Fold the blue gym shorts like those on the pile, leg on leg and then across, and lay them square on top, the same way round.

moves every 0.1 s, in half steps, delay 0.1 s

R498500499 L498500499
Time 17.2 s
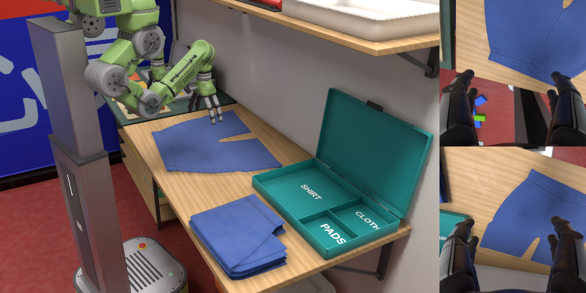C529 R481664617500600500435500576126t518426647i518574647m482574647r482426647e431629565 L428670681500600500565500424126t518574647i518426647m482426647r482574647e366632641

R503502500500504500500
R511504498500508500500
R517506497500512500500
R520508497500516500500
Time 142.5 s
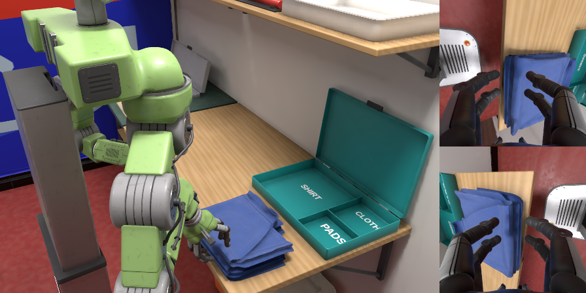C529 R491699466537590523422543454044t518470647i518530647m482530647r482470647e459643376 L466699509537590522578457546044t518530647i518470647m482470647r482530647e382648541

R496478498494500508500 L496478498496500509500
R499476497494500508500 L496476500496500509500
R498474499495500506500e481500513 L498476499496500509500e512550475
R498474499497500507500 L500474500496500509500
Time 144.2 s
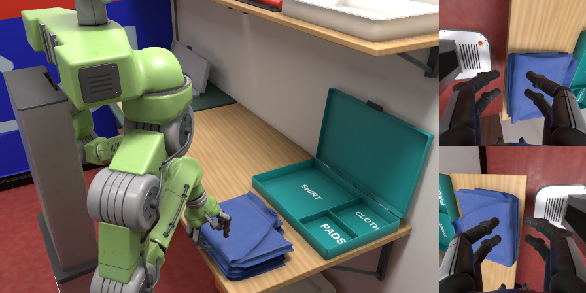C529 R490689465526595516419531451044t518470647i518530647m482530647r482470647e450645384 L465689508527595516581469549044t518530647i518470647m482470647r482530647e384653533

hold
hold
R508500511499500502500i500499500m500499500r500501500e500518524 L510500507499500502500t500499500i500502500m500502500r500499500e500498500
R516500521496500503500t500506499i500491498m500490498r500509498e495532547 L521500512498500504500t500493498i500510498m500509498r500491498e508506469
R520502527496500505500t500502500i500498500m500497500r500502500e497530556 L527500517497500505500t500497500i500503500m500503500r500498500
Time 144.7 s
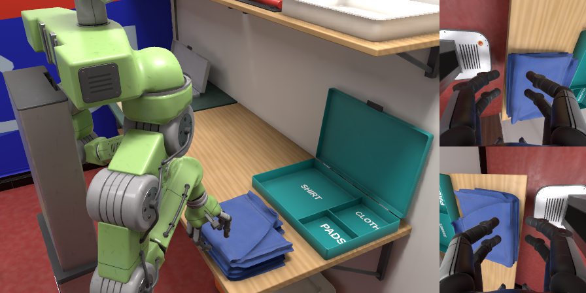C529 R491689466526595516418530451044t518470647i518530647m482530647r482470647e450647386 L466689509526595516582469549044t518530647i518470647m482470647r482530647e384653532

R522502528497500505500t500505499i500492498m500492498r500508498e502526556 L529502518497500507500t500493499i500510498m500510498r500491498
R522502528497500505500t500516496i500478493m500479493r500522493e505524554 L529502518496500505500t500484495i500522492m500523492r500478492
R523504526497500505500t500504501i500498501m500499501r500502501 L527504517496500505500t501500500i500501500m500501500r500500501
R523504526497500505500t500505499i500494499m500493499r500506499 L528504516497500505500t500496499i500505499m500505499r500495499
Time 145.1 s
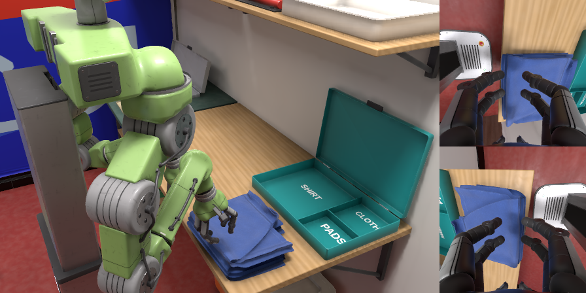C529 R496690472522597513417526450016t518482644i518514643m482514643r482486643e450654400 L472690513522597513583475550013t518516644i518487643m482488643r482513642e389655523

R522504528497500505500t500495502i500508503m500508503r500492503 L530504516497500505500t500505503i500491504m500490504r500509504
R524504529498500504500t500498501i500505502m500505502r500495502 L531504519498500504500t500502502r500504502
R526506530496500503500t500499501i500504502m500504502r500497502 L531506519498500504500t500502502i500496502m500496502r500503502
R526508528496500505500t500504499i500494499m500494499r500506499 L531506519498500504500t500498500i500503500m500503500r500497500
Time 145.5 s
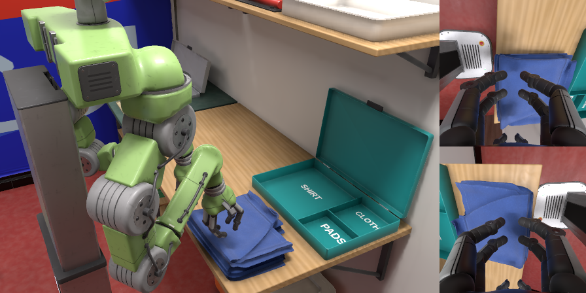C529 R501691478518598511416522450025t518479646i518520646m482520646r482480646e454656410 L478691516518598511584479550024t518521646i518481646m482480646r482520646e396656518

R525508527497500505500t500501500i500499500m500498500r500501500 L531506519497500505500t500490496i500515495m500515495r500486495
R524506529497500505500t500505499i500493498m500492498r500507498 L531508519497500505500t500497499i500502499m500502499r500498499
R526506530497500505500t500513495i500481492m500481492r500519492 L531508519497500505500t500490497i500512496m500512496r500487496
R526508530497500505500t500502501i500500501m500500501r500501501 L531508519498500504500t500503502i500495503m500495503r500504503
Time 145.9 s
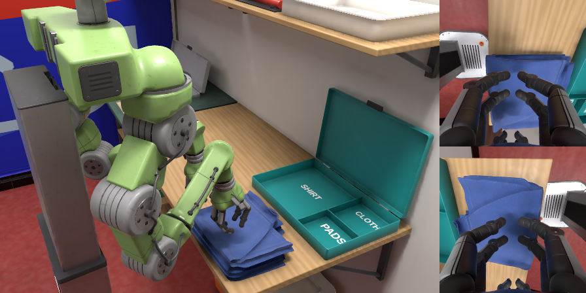C529 R506693485515599509416517449015t518483645i518515645m482514645r482485645e458658420 L485693520514599509585483550011t518515645i518488644m482488644r482513644e404656516

R527508531498500504500t500507498i500489496m500489496r500511496 L533508520496500503500t500498499i500504499m500505499r500496499
R527510531498500504500t500494503i500510504m500509504r500491504 L535510519496500503500t500504502i500493503m500494503r500506503
R529514532498500504500t500496502i500507503 L536512522497500505500
R530516534497500505500 L538516523497500505500i500495502r500505502
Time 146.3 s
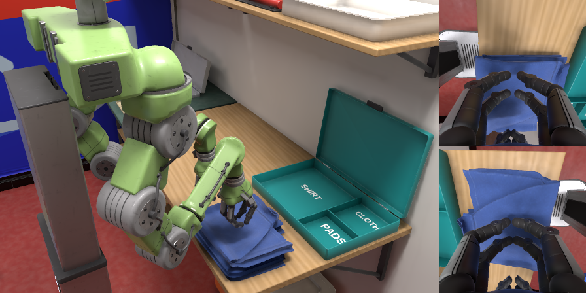C529 R511695490511599507415513449001t518489644i518507643m482507643r482492643e463658426 L491695524512599507585487551009t518514645i518489644m482489644r482511644e411657516

R532520535497500505500 L540520523498500504500t500501501
R534522536498500504500 L540524523498500504500
R534524536498500504500 L540524523498500504500m500499500
R532524535498500504500 L537524524498500504500
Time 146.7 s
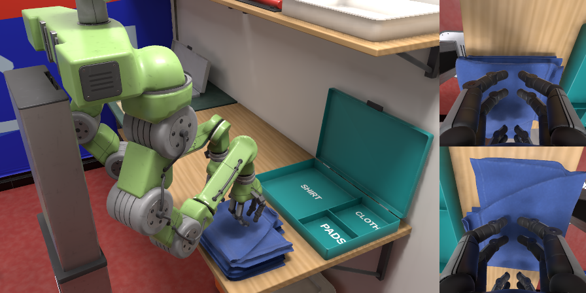C529 R518699498508600504415509449015t518484647i518515647m482515647r482484646e469659436 L499699529507600505586491551016t518516647i518484646m482485646r482516646e421657517

R529526532498500504500 L536526522498500504500
R528524529498500504500 L533524520496500503500
R525522526498500504500 L530522516496500503500
R522522519498500504500 L524522514498500504500
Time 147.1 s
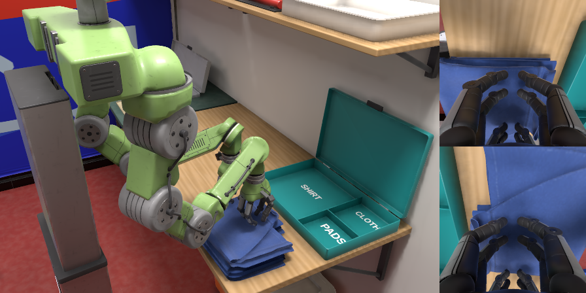C529 R525705506504600502414504448015t518484647i518515647m482515647r482484646e477659446 L508705535504600502586496551016t518516647i518484646m482484646r482516646e432658519

R520522514498500504500 L521520512498500504500
R519518511498500504500 L519518511498500504500
R517514510 L519514511
R517510510 L519510511499500502500
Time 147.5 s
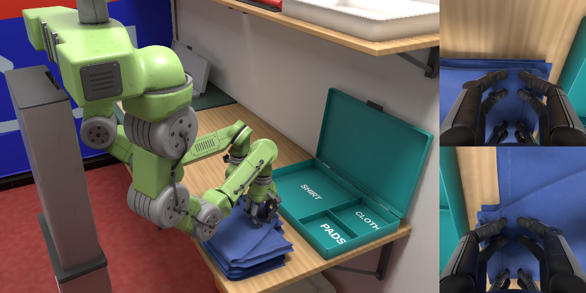C529 R529710509500600500414500448015t518484647i518516647m482516647r482484646e481659450 L513710538500600500586500551016t518516647i518484646m482484646r482516646e438657521

R519508511500500500500 L519508511
R521506512 L521506512
R523506511t500499500r500498501 L521504512r500502501
R523508511r500498501 L521506512
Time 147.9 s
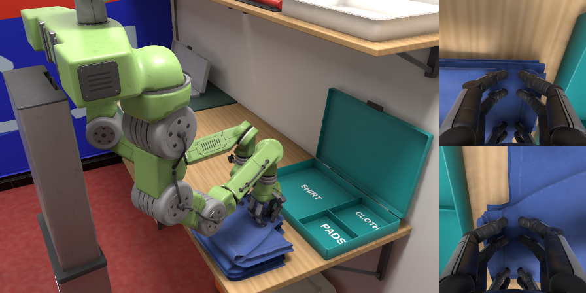C529 R533711512500600500414500448017t518485647i518518647m482518647r482485646e485658454 L517711540500600500586501551015t518516647i518484646m482483646r482515646e443656523

R522508510 L521506512m500502500r500502501
R518510509i500497499m500496499r500499500 L517506510m500504500r500502501
R516512508i500496499 L515508510r500503501
R515514505m500495499 L512512508m500506499
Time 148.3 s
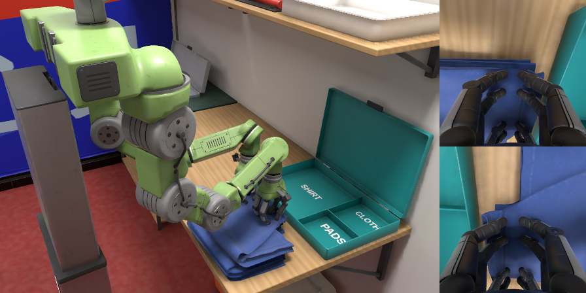C529 R537711514500600500414500448018t518484646i518518647m482519647r482484647e487657456 L520711542500600499586501551015t518515646i518484646m482480647r482515646e446656524

R512516503i500497500 L510516507t500501500m500507499
R508516502m500497500 L506518505m500505500r500502501
R506518501 L505518504
R506520501 L505518504t500504501r500504502
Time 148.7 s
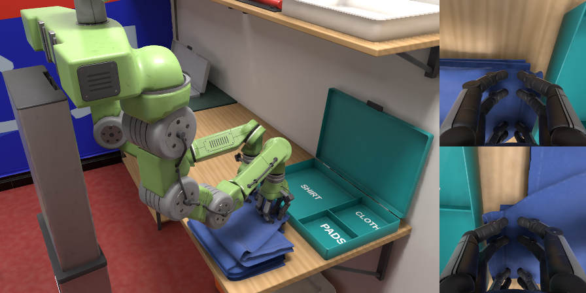C529 R539712515500600500414500448014t518486646i518516646m482515646r482485646e489656458 L522712543500600500586500551014t518514645i518484646m482485646r482514646e448655525

Rm500498501r500498502 L505520504t500504502r500505503
R506522501t500497502r500497502 Lt500504502m500502501
Rt500496502i500499501m500499501 Lt500505502r500506503
Rr500496502 Lr500507503
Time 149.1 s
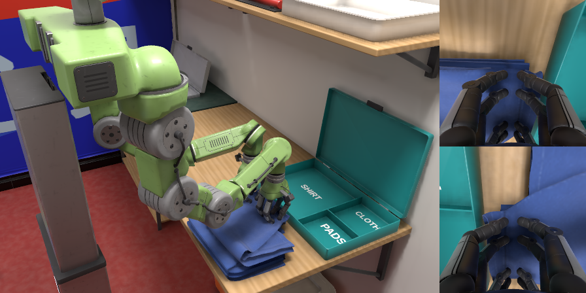C529 R539712515500600501414501448013t518486646i518516646m482515646r482486646e489656458 L522712543501600500586500551014t518514646i518484646m482485646r482513646e449655525

Rt500495502 Lr500508503
Rt500494502r500495502 Lt500505502m500501501
Rm500499501 Lt500505502i500500501r500509503
Rt500494502r500494502
R503522499t500494502 Lt500505502r500510503
Rm500500501r500494502
Rt500494502i500500501r500494502 Lt500505502m500500501
R504522500r500494502 Lm500499500r500510503
R504518500m500501501 L501518503t500506502
R504510500i500501501r500493502 L501510503
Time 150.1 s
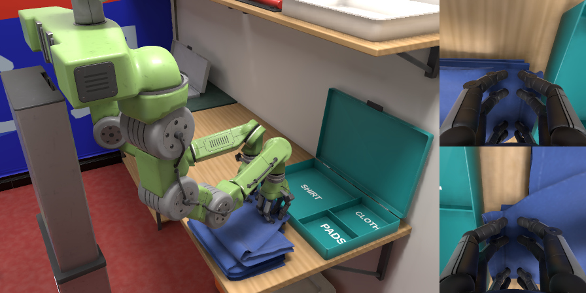C529 R539712515501600501414501448015t519484647i518515646m482515647r482485646e489656458 L523712543501600500586499551015t518516647i518484647m482485646r482515646e449655525

R503504499t500494502 L501502503r500510503
R503496499m500501501 L501496503
R501490498 L499488502t500504501m500499501r500509502
R496484498t500499500r500497501 L498482499t500502500i500500499r500507501
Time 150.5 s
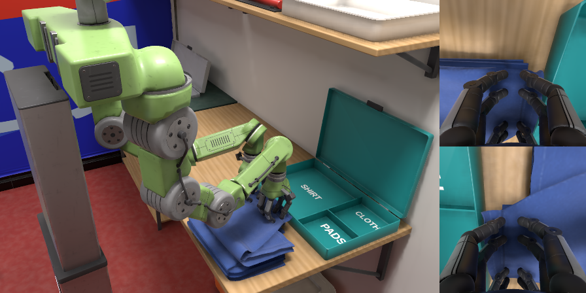C529 R540711516500600500414500448020t519480648i518516647m482516647r482481648e489656458 L523711544500600500586500551019t518520648i518484647m482484647r482519648e449655525

R493478497t500503499r500499500 L495478497t500499499m500499500r500503500
R492474494t500504498m500500499r500503499 L492476494t500496499r500495499
R491472491t500504499r500505499 L490474493t500496499m500500499r500492498
R489472490i500500499 L488472492t500497499
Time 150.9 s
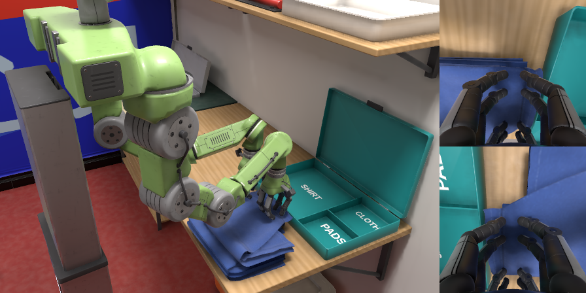C529 R539705515500600500414500448018t519483647i518516647m482516647r482481647e488655457 L522706543500600500586500551017t518518647i518484646m482484647r482520648e448654524

R488474488r500503499 L486472491r500496499
R487476485 L483476490
R487478485 L483480490
R485484484 L482484487
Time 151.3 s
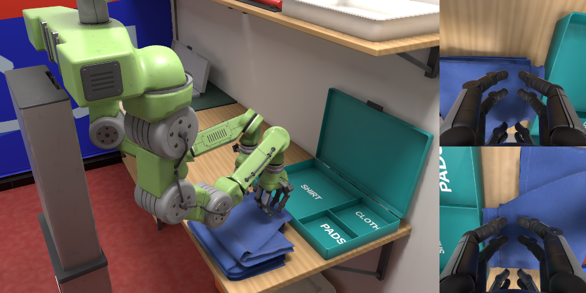C529 R537701512500600500414501448016t519484647i518516646m482516647r482484647e487654456 L519701542500600500586500551016t518516646i518484646m482484646r482517647e446653524

R484490483 L482490487
R484494483 L481494489
R482498482 L479496488
R481500480 L479498488
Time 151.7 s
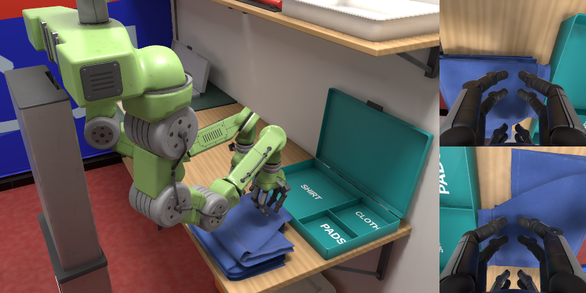C529 R534699508500600500414500448016t519484647i518516646m482516647r482484646e484655452 L515699539500600500586500551016t518516646i518484646m482484646r482516647e442653522

R481498480 L478498485
R480496477 L476498484
R478498476 L473498483
R478498476 L473498483
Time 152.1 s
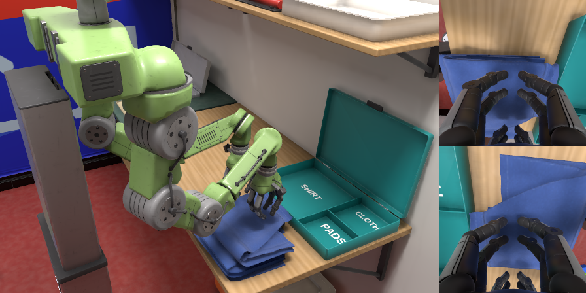C529 R530698504500600500414501448016t519484647i518516646m482516647r482484646e481655449 L511699536500600500586500551016t518516646i518484646m482484646r482516647e439654521

R476498475 L471498482
R475498473 L471498482
R474500472 L469498481
R474500472 L467500480
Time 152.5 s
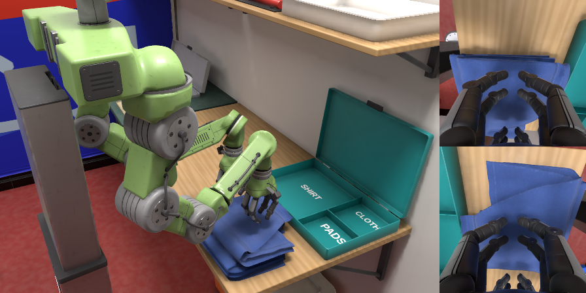C529 R525698498500600500414501448016t519484647i518516646m482516647r482484646e476656442 L505698532500600500586500551016t518516646i518484646m482484646r482516647e431655519

R472498471 L466500479
R471498468 L466498479
R469500467 L464498478
R470500466 L463500476
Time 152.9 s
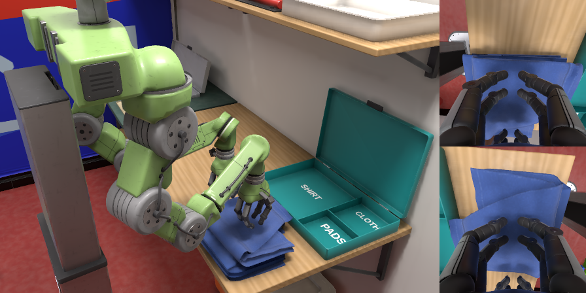C529 R519698492500600500414501448016t519484647i518516646m482516647r482484646e470657436 L498698527500600500586500551016t518516646i518484646m482484646r482516647e424655517

R468500465 L461502475
R468500465 L461500475
R475500473 L469500481
R486500487
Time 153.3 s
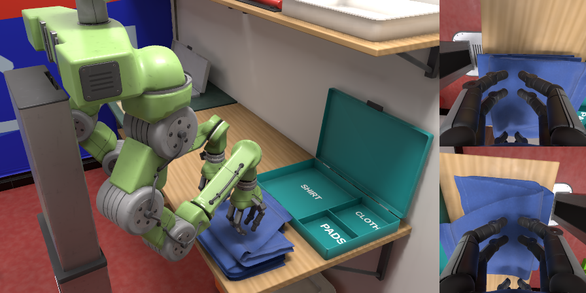C529 R513698485501600500414501448016t519484647i518516646m482516647r482484646e464657429 L491698523500600500586500551016t518516646i518484646m482484646r482516647e417656516

hold
hold
R502502501 L500502500
R498510499 L500510500
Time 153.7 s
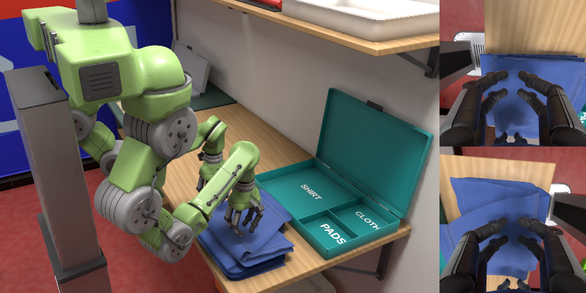C529 R513698485500600500414500448016t519484647i518516646m482516647r482484646e464657429 L490698522500600500586500551016t518516646i518484646m482484646r482516647e416656516

R495520497 L500520500
R495524497 L500524500
R495526497 L500524500
R495524497 L500522500
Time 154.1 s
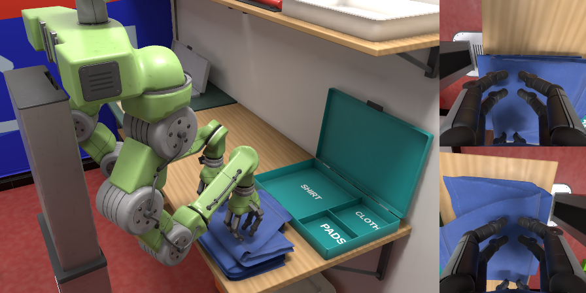C529 R512703484500600500414500448016t519484647i518516646m482516647r482484646e463659428 L491703523499600500586500551016t518516646i518484646m482484646r482516647e416658516

R496520498 L500522500
R496518498 L500518500
R497516496 L499516502
R498514499 L498514499
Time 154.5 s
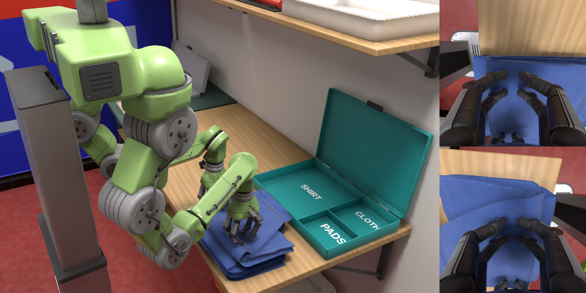C529 R512707484500600500414500448016t519484647i518516646m482516647r482484646e462660427 L491707523500600500586500551016t518516646i518484646m482484646r482516647e416659516

R500512500 L498514499
R498512499 L498512499
R498512499 L500510500
R498510499 L498510499
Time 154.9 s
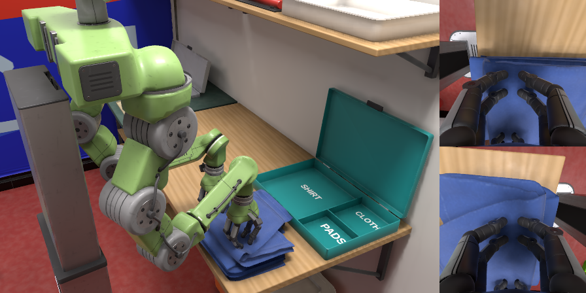C529 R512710484500600500414500448016t519484647i518516646m482516647r482484646e462661427 L491710523500600500586500551016t518516646i518484646m482484646r482516647e416660516

R498510499 L498510499
R498508499 Li500499501
R499508497 L498506499
L497506501500498500500m500500501
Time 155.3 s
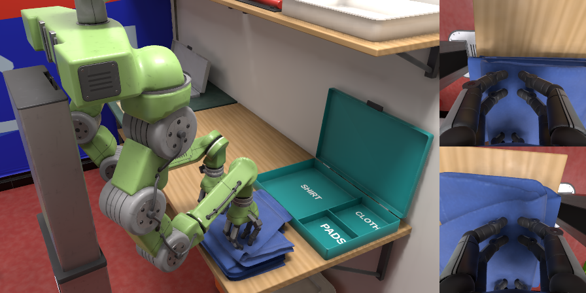C529 R512711484501600500414501448016t519484647i518516646m482516646r482484646e462661427 L491711523500600500586500551016t518516646i518484646m482484646r482516647e416661516

Ri500500501
R496506498499498502500r500499501 L496506498m500501501
R495506497 L495506497500498500500
R494508495500498500500 L491506496
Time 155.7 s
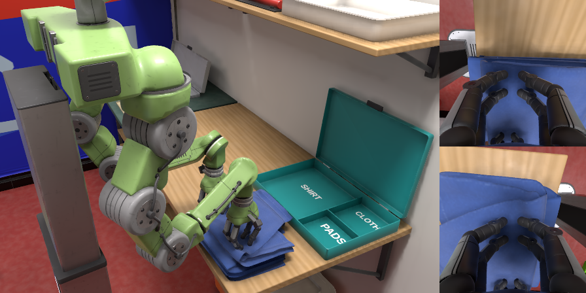C529 R512711484500600500415500448016t519484647i518516647m482516646r482484647e462661427 L491711523501600500585499552016t518516646i518484647m482484647r482516647e415661516

R492508494t500500499 L489506495499498502500
R490508493499498502500m500501501 L489506495r500499500
R490508493i500502501 L487506494501498503500
R488506492499498502500t500501500r500501500 L485506490t500499501i500497501m500497501
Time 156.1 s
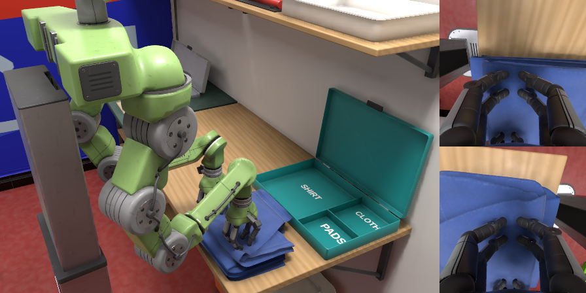C529 R511711484501600501416501447015t519483646i518514646m482514646r482482647e461661426 L490711522501600500585499553015t518516646i518486646m482487646r482517647e414661516

R486506491t500502500m500503502 L483506490499498502500m500496501
R485508490i500504501m500504501r500502499 L480506490i500496501m500495501r500498500
R483508490499498502500m500504501 L480506490499498502500
R483506490i500505501m500505501r500502499 L479506488t500499499m500494501
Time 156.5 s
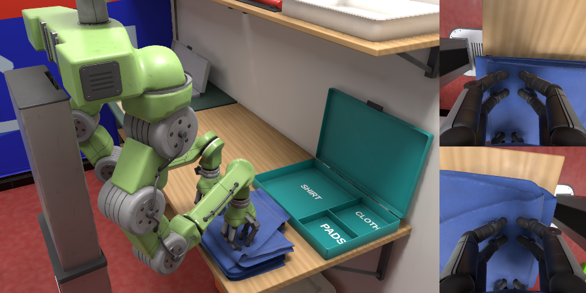C529 R509711483501600501416501445014t519484646i518514646m482513646r482483647e460661424 L487711521501600500584499555015t518516648i518486646m482486646r482517647e411661516

R483506490497498501500m500506502r500502500 L479506488499498502500i500495501
R483506490497498501500i500505501r500503500 L479506488m500494501r500497499
R485506490499498502500t499502500m500506502 L478506490499498502500
R488506492i500505501 L484506492i500495502m500495502
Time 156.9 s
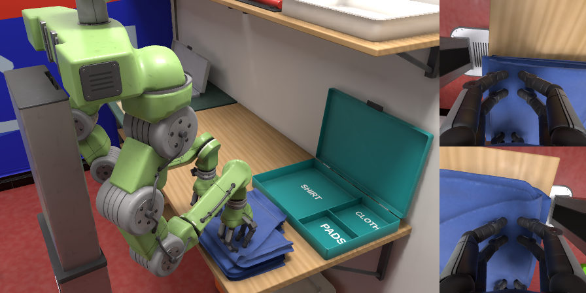C529 R507711481501600500417501444016t519484646i518515646m482514646r482484647e459661423 L485711519501600500583499555015t518516647i518485646m482485646r482516647e409661516

Ri500505502 Lm500495502
Rt500501500i500504502
Rm500506502 Li500495502
Li500494502
R494508495 Lr500499500
Rr500501500 Lm500495502
Rt501500500 Lt500501500
hold
Ri500503501r500500499 Li500494502
hold
Rt500499500 Li500493502r500499501
hold
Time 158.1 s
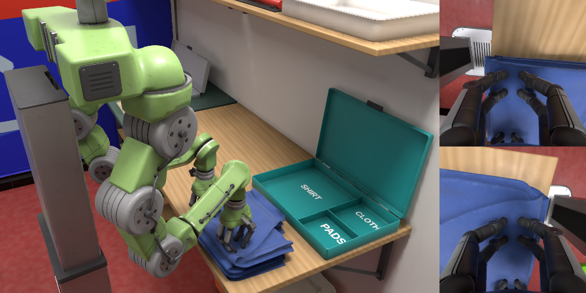C529 R507711481501600501417501444016t519484646i518516647m482515646r482484646e458661422 L484711519501600500583500556015t518516646i518484646m482484646r482515647e408661516

Rm500506502r500500501 Lm500495502
hold
Rm500507503 Lr500500499
Lr500500499
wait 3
Rt500500501 Lr500500501
Rm500508502
hold
hold
Rm500508502 Li500494503
Lt500501501
R492508494t500499500 L491506496r500501500
R488508492m500508502 L487506494
R486508491 L486506491i500493502
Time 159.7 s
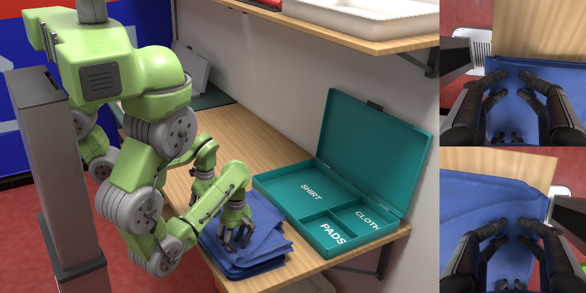C529 R506711481501600501417501444016t518484647i518516647m482516647r482484647e458661422 L484711518501600500583500556016t518516647i518485647m482484647r482516647e407661516

R486508491 L486506491
R486508491 L486506493
hold
Rm500509502 Li500492501
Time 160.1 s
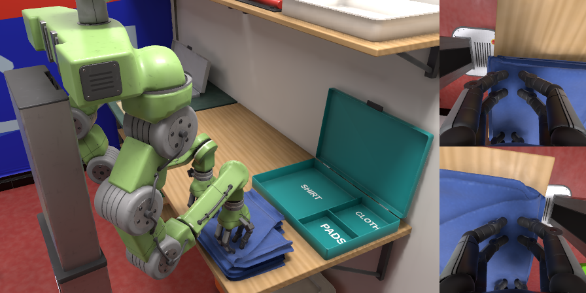C529 R505711480501600501417501444016t518483647i518516646m482516646r482484647e457660420 L482711517501600500583500556016t518517647i518485647m482484647r482516647e406660516

Lt500500499
Rt500501499
L493506497
Ri500504502
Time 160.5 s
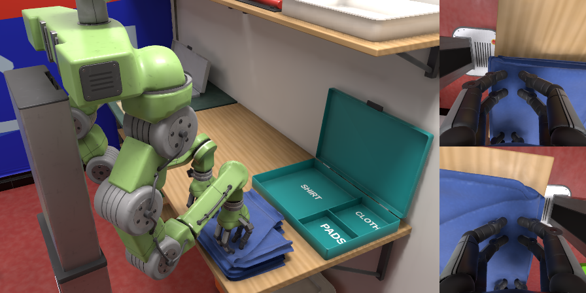C529 R505711480501600501417501444016t518484646i518516647m482516646r482484647e457660420 L482711517501600500583500556018t518517646i518483647m482485647r482517647e406660516

R494506495m500508503 Lm500494502r500499500
R494504495 L493502497
R494500495 L493498497i500498501m500499501r500498500
R494494495i500504501r500499500 L493494497t500495498i500508497m500508497r500491497
R495490496t500500501 L495490497t500490496i500516494m500516493r500485494
R496486498 L496484498t500489496i500517493m500516493r500485493
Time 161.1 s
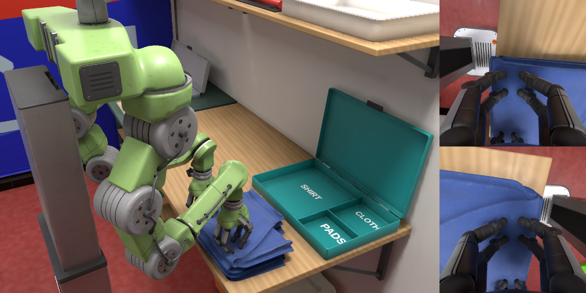C529 R504709480500600500417500444017t518484646i518517648m482519648r482484647e457660420 L481710517500600500583500556012t518514645i518486645m482488646r482512645e405660516

R498482499t500497500i500505500m500506500r500497500 L500480500t500494498i500510496m500509496r500492496
R499480497501500498500i500502500m500504500r500498500 L500480500501500498500t500503501i500497501m500499500r500501500
R500478496t500495500i500502499m500500498r500496500 L496478503503502499500t500510503i500488504m500489503r500511503
R500474496501502498500t500497500i500500499m500497498 L496474505503502499500t500512504i500484505m500485504r500514504
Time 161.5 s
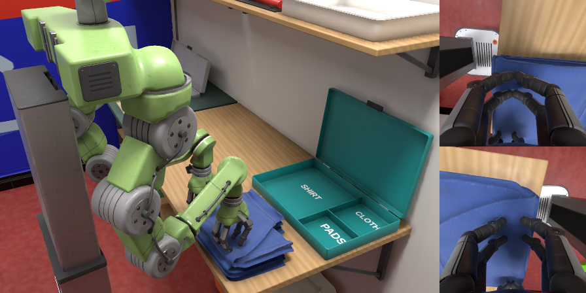C529 R504706479500600501417501444023t518482646i518521648m482525649r482482647e457659420 L481706517500600500583500556000t518509643i518495642m482494643r482507643e406659516

R502472496501502498500t500496500i500503499m500499498r500495500 L496472505501502498500t500509502i500488503m500488503
R502472496501502498500t500497500 L496472505502500496500t500507500i500491501m500490501r500509501
R503472495t500495500i500505500m500503500r500495500 L495474506t500504500r500505500
R503474495502500496500 L494476508501502498500t500505500i500494500m500494500r500506500
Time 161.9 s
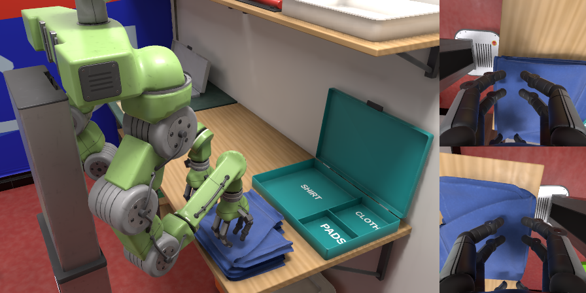C529 R505700478502600502416502445030t518477646i518523647m482523646r482477647e457657420 L480700518503600502583497555027t518522646i518479646m482479646r482521647e404657516

R503476495t500495500i500505500m500505500r500495500 L494476508501502498500t500504500i500495500m500495500r500505500
R503478495501502498500 L495478506t500505500i500494500m500495500r500505500
R503480493501502498500t500496500i500505500m500505500r500495500 L495480506503500499500t500505500m500496500r500505500
R503482493t500497500m500504500r500496500 L494480508t500505500i500495500m500495500r500505500
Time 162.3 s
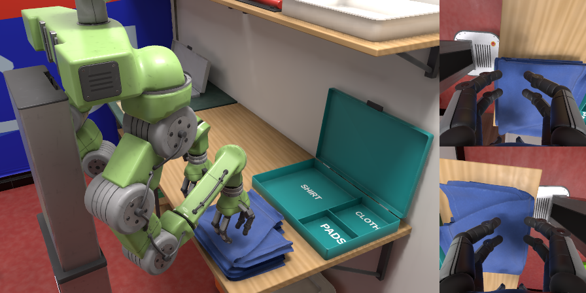C529 R505695477503600502416504446040t518472646i518528647m482527646r482473647e456656419 L479695520503600502584496554037t518526646i518474646m482473646r482526647e404655516

R505480494501500498500t500495500i500505500m500505500r500495500 L493480510501502498500t500505500i500495500m500495500r500505500
R505480494m500504500r500496500 L494480508t500504500i500495500m500495500r500505500
R505480494501500498500t500495500i500505500m500505500r500495500 L493482510501500498500t500504500i500495500m500495500r500505500
R504482491501500498500t500496500i500504500m500504500r500496500 L494482513t500504500i500496500m500495500r500504500
